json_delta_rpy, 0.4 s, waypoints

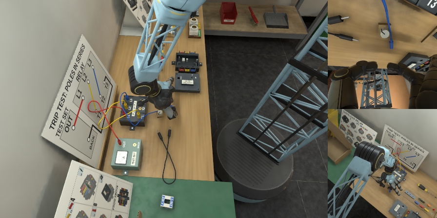R 444 -417 81, -45 17 -88, -54 -83 12, 23, tips 0 -24 158, 30 125 157, 0 22 160, -30 124 157. Camera 845 -87 872, -38 -37 -85, -70 71 1

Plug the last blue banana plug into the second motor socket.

{"arm": {"position": {"x": -10.9, "y": -37.5, "z": -14.0}, "rotation": {"roll": -3.4, "pitch": -4.6, "yaw": 12.7}, "thumb": {"thumb_x": 0.0, "thumb_y": -0.6, "thumb_z": 0.4}, "middle": {"middle_x": 0.0, "middle_y": 0.3, "middle_z": -0.2}, "ring": {"ring_x": 0.0, "ring_y": 0.2, "ring_z": -0.2}}}
